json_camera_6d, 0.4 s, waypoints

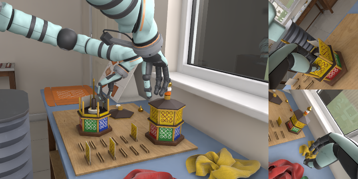R 48 6 572, -3 97 25, 64 -17 75, 23, tips 13 21 105, 18 57 105, 3 57 105. L -117 41 969, -7 97 22, 94 -1 35, 0, tips 12 -34 105, 17 -47 106, 4 -46 106. Base. Camera 415, 3 -97 -25
{"right": {"position": [0.048, 0.006, 0.572], "rotation": [-0.769, -0.185, 0.612, 0.638, -0.170, 0.751], "gripper": 0.023, "thumb": [0.013, 0.021, 0.105], "index": [0.018, 0.057, 0.105], "middle": [0.003, 0.057, 0.105]}, "left": {"position": [-0.117, 0.041, 0.969], "rotation": [-0.347, -0.229, 0.910, 0.935, -0.012, 0.354], "gripper": 0.000, "thumb": [0.012, -0.034, 0.105], "index": [0.017, -0.047, 0.106], "middle": [0.004, -0.046, 0.106]}, "base": [0.000, 0.000, 0.000]}

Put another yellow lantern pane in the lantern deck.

{"right": {"position": [0.047, 0.006, 0.573], "rotation": [-0.769, -0.185, 0.612, 0.638, -0.171, 0.751], "gripper": 0.024, "thumb": [0.013, 0.021, 0.104], "index": [0.018, 0.058, 0.105], "middle": [0.003, 0.058, 0.105]}, "left": {"position": [-0.117, 0.035, 0.967], "rotation": [-0.384, -0.227, 0.895, 0.921, -0.020, 0.390], "gripper": 0.009, "thumb": [0.012, -0.028, 0.105], "index": [0.017, -0.053, 0.106], "middle": [0.004, -0.052, 0.106]}, "base": [0.001, -0.001, -0.001]}
